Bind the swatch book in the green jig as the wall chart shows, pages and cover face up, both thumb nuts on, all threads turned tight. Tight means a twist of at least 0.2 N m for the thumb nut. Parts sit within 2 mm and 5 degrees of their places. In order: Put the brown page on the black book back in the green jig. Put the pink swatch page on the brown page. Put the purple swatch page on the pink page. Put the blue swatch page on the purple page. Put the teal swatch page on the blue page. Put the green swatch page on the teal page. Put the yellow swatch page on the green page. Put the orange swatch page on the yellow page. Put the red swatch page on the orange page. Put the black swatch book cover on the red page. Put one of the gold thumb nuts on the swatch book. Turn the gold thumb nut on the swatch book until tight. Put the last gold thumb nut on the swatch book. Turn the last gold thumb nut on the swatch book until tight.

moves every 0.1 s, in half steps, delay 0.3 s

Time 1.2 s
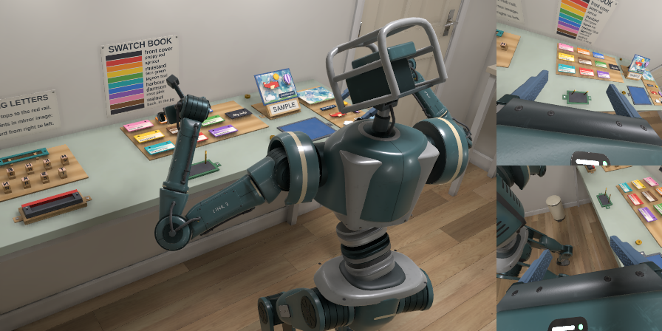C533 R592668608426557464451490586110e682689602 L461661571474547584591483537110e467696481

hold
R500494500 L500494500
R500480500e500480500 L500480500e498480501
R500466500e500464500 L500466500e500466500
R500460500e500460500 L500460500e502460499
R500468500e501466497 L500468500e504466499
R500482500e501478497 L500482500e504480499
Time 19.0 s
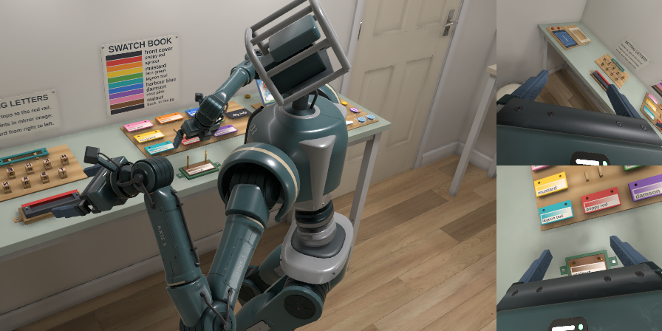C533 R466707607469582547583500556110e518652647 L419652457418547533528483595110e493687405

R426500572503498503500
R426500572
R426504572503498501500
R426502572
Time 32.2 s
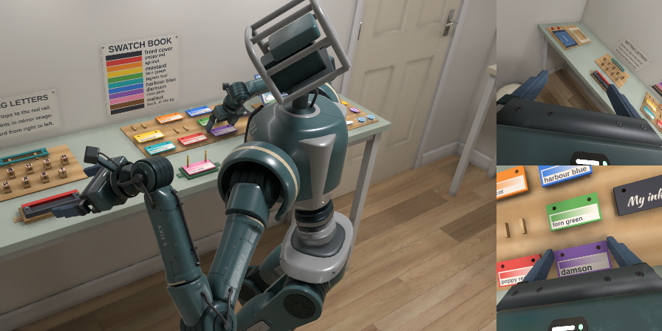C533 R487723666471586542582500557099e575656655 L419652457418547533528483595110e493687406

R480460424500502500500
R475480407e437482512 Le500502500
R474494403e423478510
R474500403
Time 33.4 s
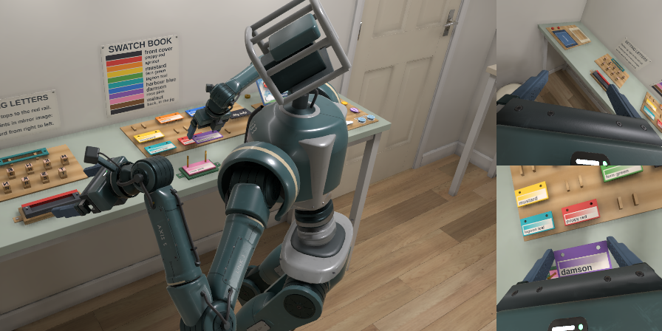C533 R474706618472586543583500555099e534647654 L419652457418547533528483595110e493687406

R495528483
R498518494
hold
hold
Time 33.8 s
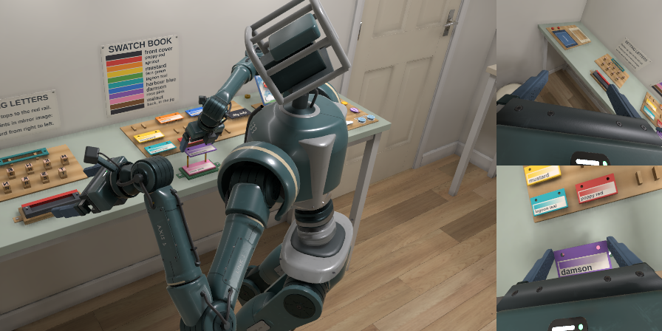C533 R470710604472586543583500555099e517649647 L419652457418547533528483595110e493687406

hold
R501500502
R501504502
R502506499
R500508500
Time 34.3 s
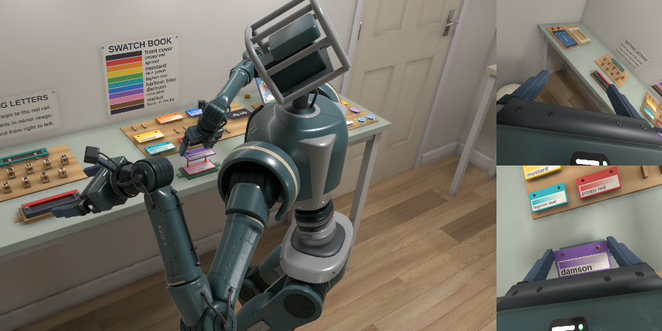C533 R470712603472586542583500555099e516650647 L419652457418547533528483595110e493687406

R500510500
R500512500
R500514500
R500512500
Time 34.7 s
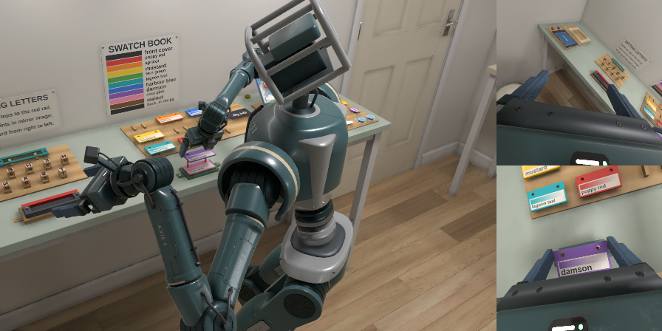C533 R470713603472586543583500555099e516651647 L419652457418547533528483595110e493687406

R500510500
R500510500
R500500500
hold
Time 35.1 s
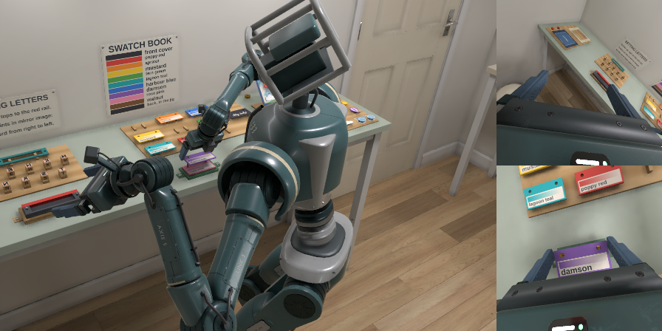C533 R470716603472586543583500555099e516653646 L419652457418547533528483595110e493687406

hold
hold
hold
hold
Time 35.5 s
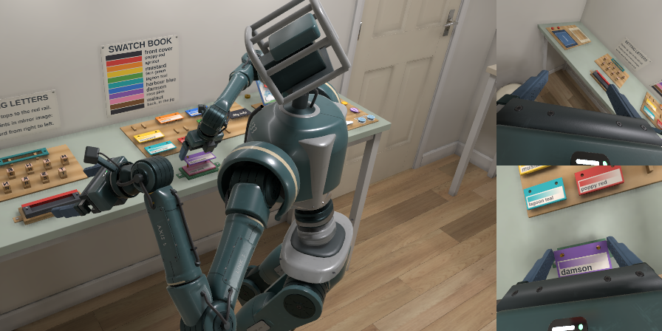C533 R470716603472586543583500555099e516653646 L419652457418547533528483595110e493687406

R502500499
R502498499
R500496500
hold
R500500500
R500506500
R499510498
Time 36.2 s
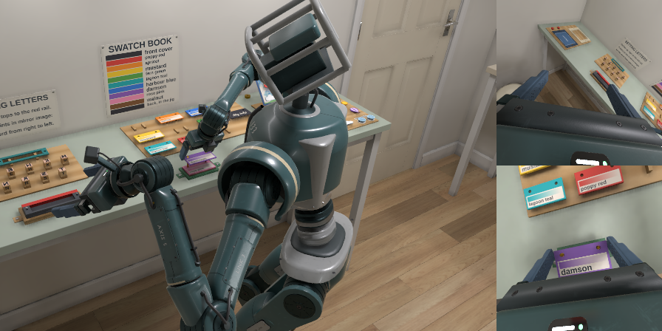C533 R470716603472586542583500555099e516653647 L419652457418547533528483595110e493687406

R499512498
R500512500
R500510500
R500510500
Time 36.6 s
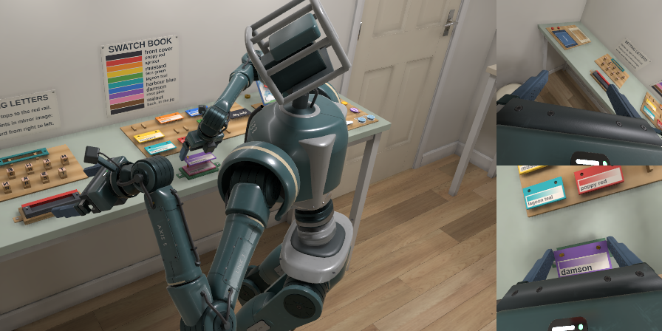C533 R470717603472586543583500555099e516653646 L419652457418547533528483595110e493687406

R500510500
R500510500
R500510500
R500512500
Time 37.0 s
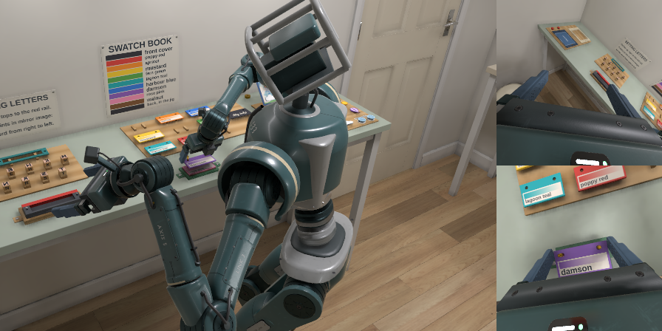C533 R470719603472586543583500555099e516655646 L419652457418547533528483595110e493687406

R500512500
R500510500
R500510500
R500508500
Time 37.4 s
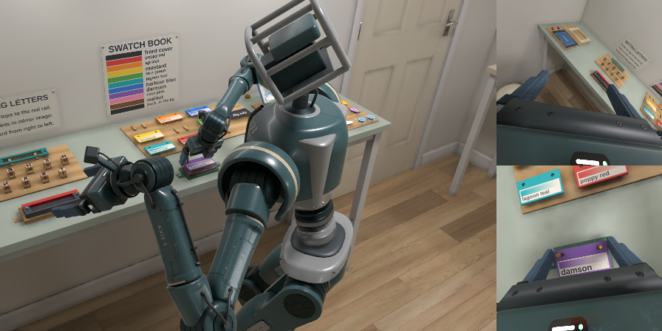C533 R470721603472586543583500555099e515656646 L419652457418547533528483595110e493687406

hold
hold
R500500500500500500511
hold
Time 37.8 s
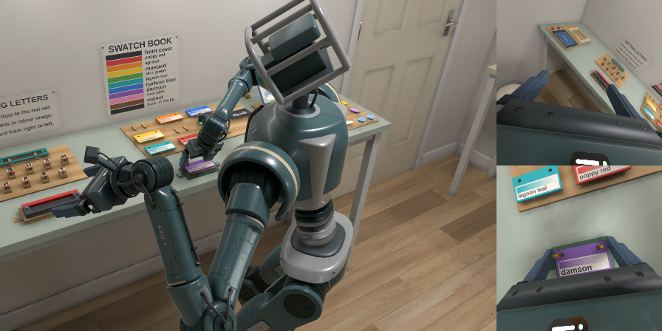C533 R470724603472586543583500555099e515657646 L419652457418547533528483595110e493687406

hold
hold
R500492500
R500472500
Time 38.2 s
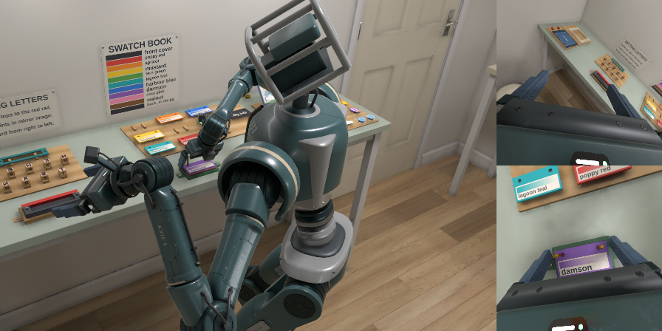C533 R470724603472586543583500555110e515657646 L419652457418547533528483595110e493687406

R501448504
R499428509e515458508
R498426526e529454512
R493444559503500501500
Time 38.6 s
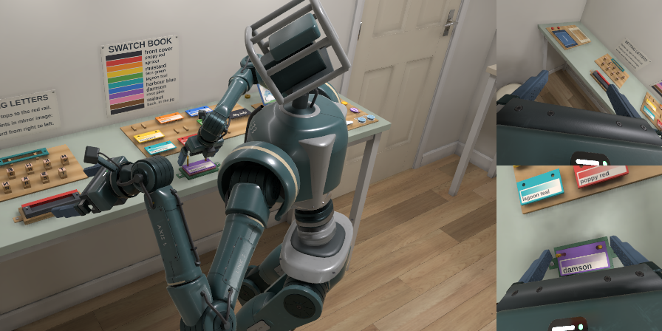C533 R470721603472586543583500555110e516656646 L419652457418547533528483595110e493687406

R492468587503500501500
R492486601503500501500
R492496601503500501500
R492500601503500501500
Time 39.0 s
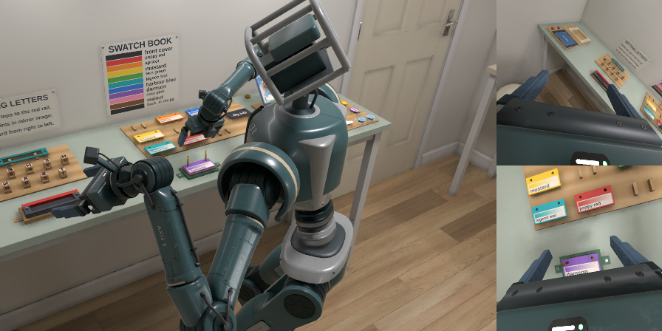C533 R469706612471585543583500555110e523648650 L419652457418547533528483595110e493687406

R490500602505498503500e565502513
R491502604
R491500604503500501500
R493500603503500501500
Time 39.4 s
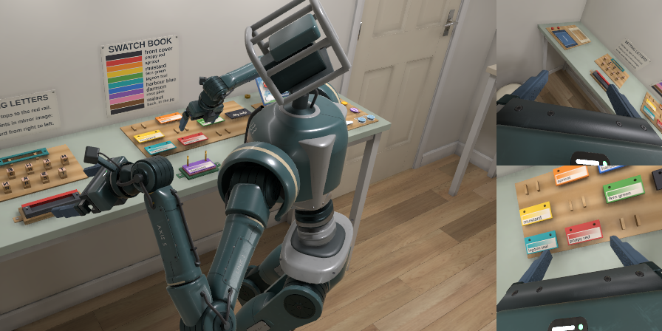C533 R468704635470585544583500556110e542649656 L419652457418547533528483595110e493687406

R492498601503500503500
R490500602503500503500
R490500602504498501500
R490500602504498501500
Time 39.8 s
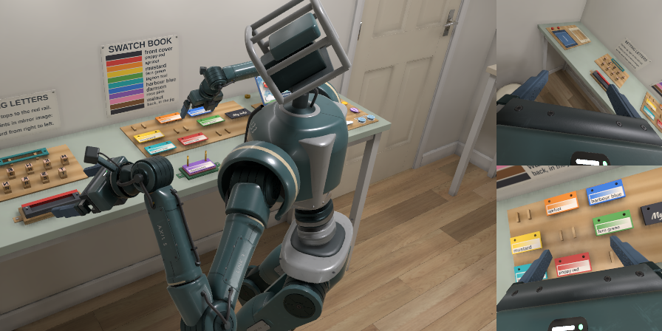C533 R466704658469583546583500556110e553650657 L419652457418547533528483595110e493687406

R492500601e504496499
R492502601
R491512591503500501500
R493536569
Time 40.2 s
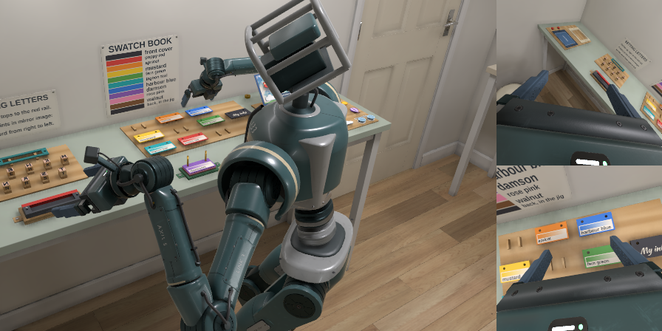C533 R464704678467582548582499557110e557652657 L419652457418547533528483595110e493687406

R495548545501500502500
R498548520
R499534504
R499516498
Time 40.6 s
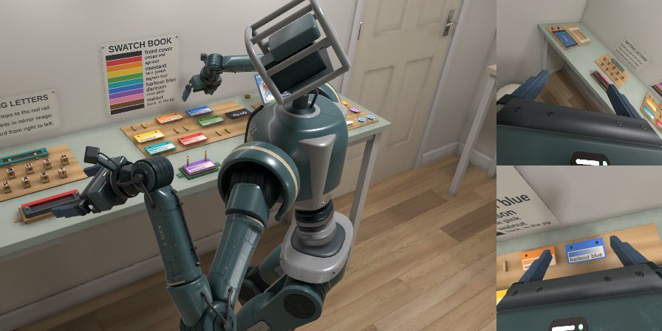C533 R463709700467581548582500557110e554652657 L419652457418547533528483595110e493687406

hold
hold
hold
R499512504
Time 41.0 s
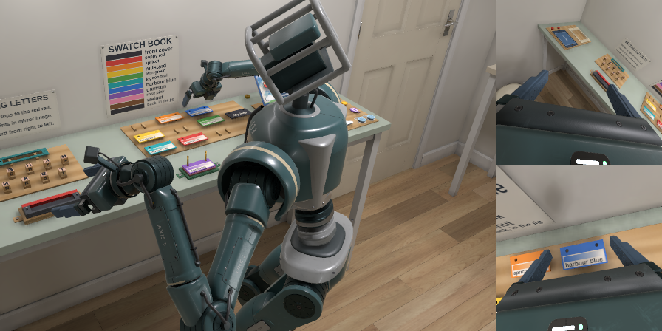C533 R463715701466581548582500557110e553654657 L419652457418547533528483595110e493687406

R497526509
R496530508
R495528506
R497522505
R499516503
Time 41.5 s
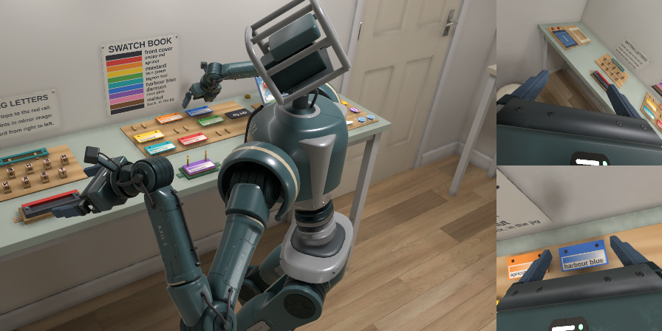C533 R462718702466581549582500557110e551655657 L419652457418547533528483595110e493687406

R499508503
hold
hold
R499500498500500500476
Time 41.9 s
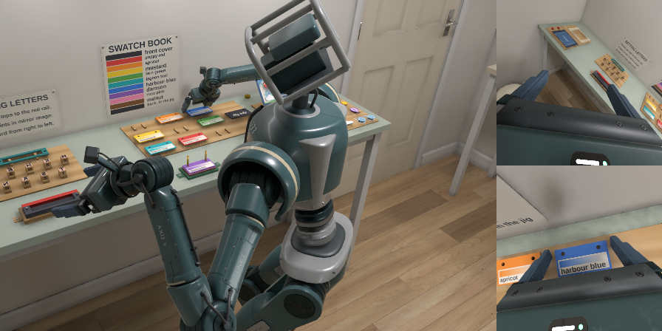C533 R462723703466581548582500557110e549657657 L419652457418547533528483595110e493687406

hold
R500500500
hold
hold
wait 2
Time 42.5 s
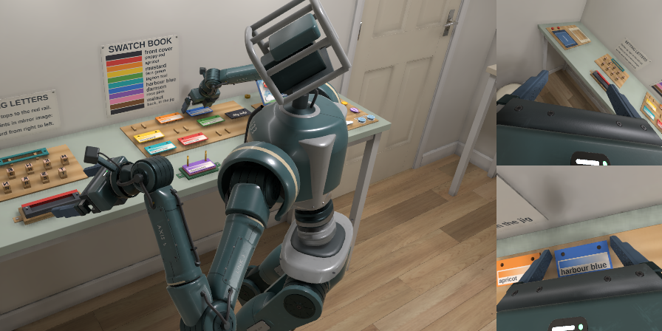C533 R461723703466581549582500557110e549657657 L419652457418547533528483595110e493687406

hold
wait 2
R500478500
R500454500
R501432496e513476500 Le502500499
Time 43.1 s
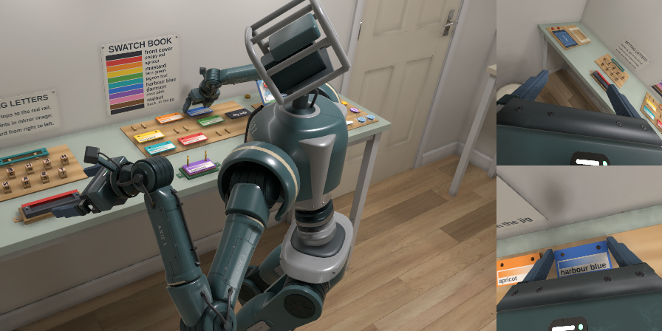C533 R461723703466581549582500557099e549657657 L419652457418547533528483595110e493687406

R502424485e517474501
R504436453e519478500
R507458422e525488500
R508478405
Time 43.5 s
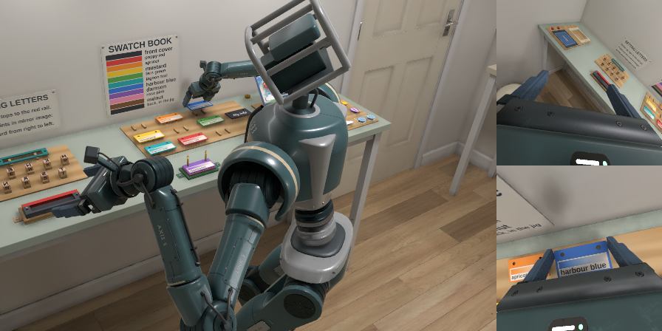C533 R462714703466581549582500557099e551654657 L419652457418547533528483595110e493687406

R510492398
R509500396
R509502396500502500500
R509502396
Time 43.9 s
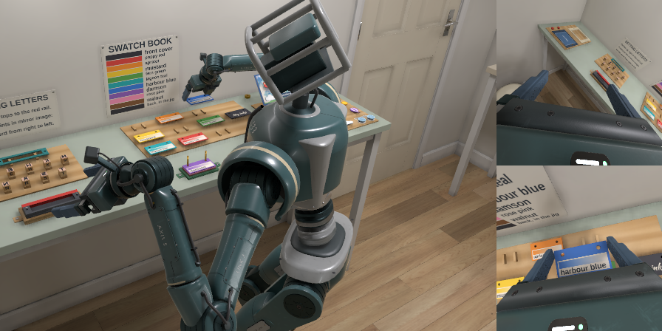C533 R463704690466581549582500557099e556651657 L419652457418547533528483595110e493687406

R509500396e477492499
R509500396e470490499
R509500396e459490496
R509502396
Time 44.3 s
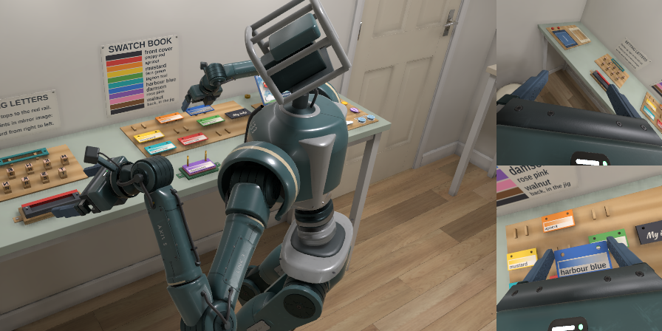C533 R465704667467580549583500556099e555651657 L419652457418547533528483595110e493687406

R509500396498502501500
R509500396
R509500396
R509502396
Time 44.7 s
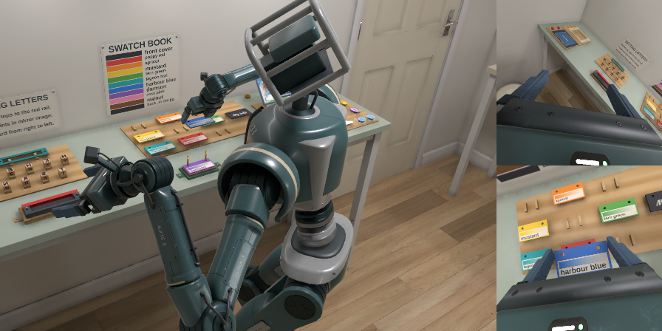C533 R467704641467580549583500556099e546649656 L419652457418547533528483595110e493687405

R509504401
R507516416e420502465
R505528436e435508468
R505534463
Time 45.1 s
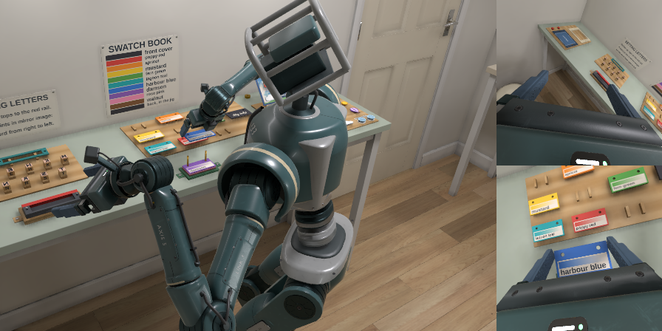C533 R469704618467581549583500556099e529648652 L419652457418547533528483595110e493687405

R502532485
R499518496
hold
R500500500
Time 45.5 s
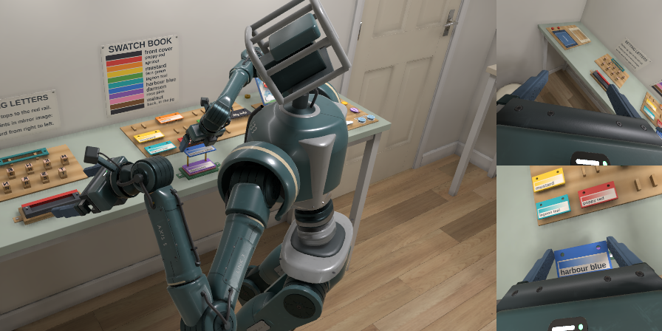C533 R470709603467581549583500556099e514650645 L419652457418547533528483595110e493687406

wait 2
R503502501
R503506501
R500508500
R500510500
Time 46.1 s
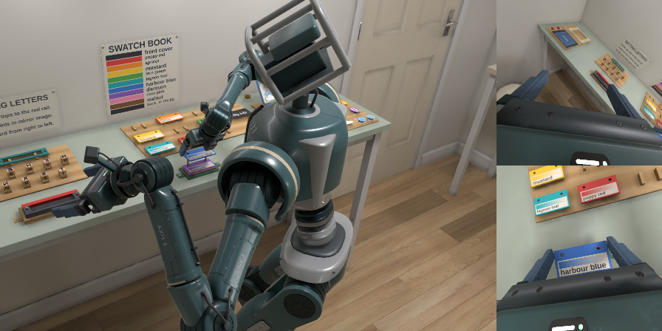C533 R470712603467581549583500556099e514652645 L419652457418547533528483595110e493687406

R500510500
R500510500
R500510500
R500510500
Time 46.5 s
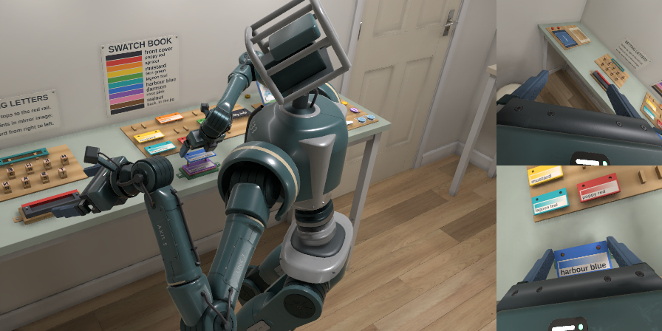C533 R470713603467581549583500556099e514653645 L419652457418547533528483595110e493687406

R500510500
R500510500
R500510500
R500510500
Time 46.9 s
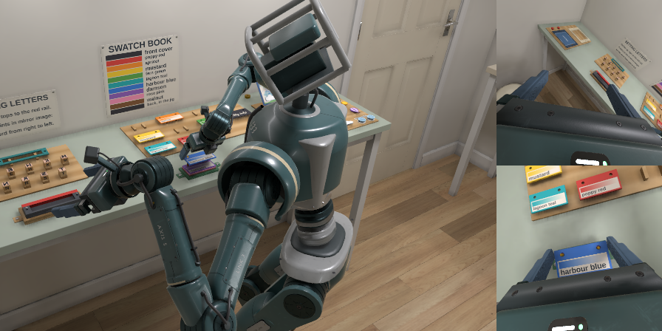C533 R470716603467581549583500556099e513654645 L419652457418547533528483595110e493687406

R502510499
R502510499
R500510500
R500510500
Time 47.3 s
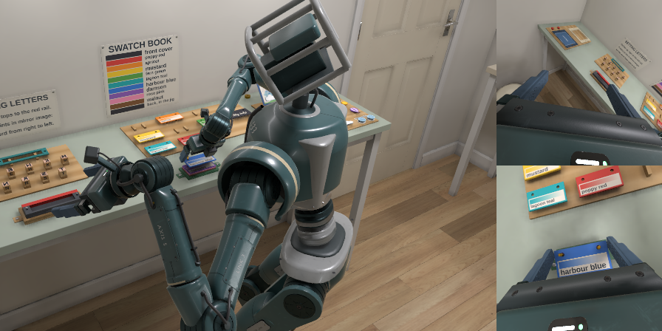C533 R470718603467581549583500556099e513656645 L419652457418547533528483595110e493687406

R500510500
R500510500
R500510500
R500510500
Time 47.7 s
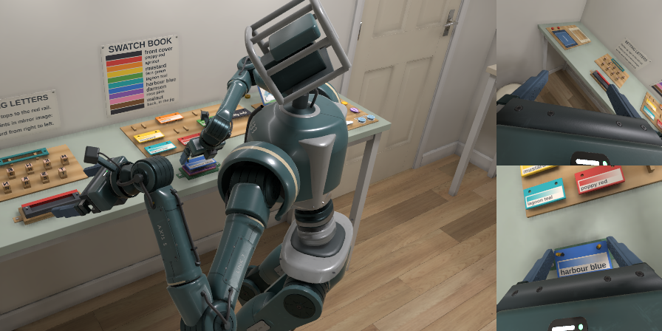C533 R470720603467581549583500556099e513657644 L419652457418547533528483595110e493687406

hold
hold
R500502500500500500511
hold
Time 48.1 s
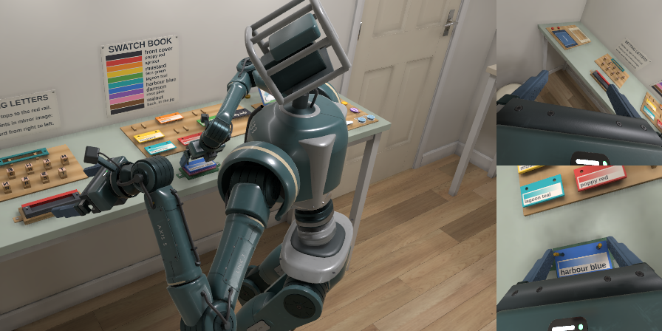C533 R470722603467581549583500555099e513658644 L419652457418547533528483595110e493687406

hold
hold
R500496500
R500480500
